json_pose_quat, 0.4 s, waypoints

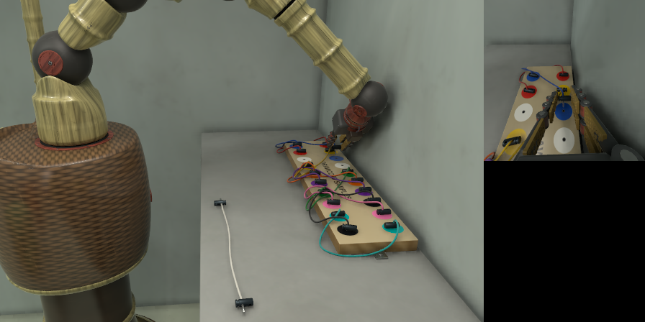R 741 -100 73, 24 72 -65, 96 -29 4, 28. Base. Camera 56 -1056 475, 35 86 -37, 93 -37 0
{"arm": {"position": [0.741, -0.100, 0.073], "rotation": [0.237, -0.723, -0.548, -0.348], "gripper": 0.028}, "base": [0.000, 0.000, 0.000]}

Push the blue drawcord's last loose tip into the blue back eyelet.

{"arm": {"position": [0.738, -0.108, 0.071], "gripper": 0.027}}
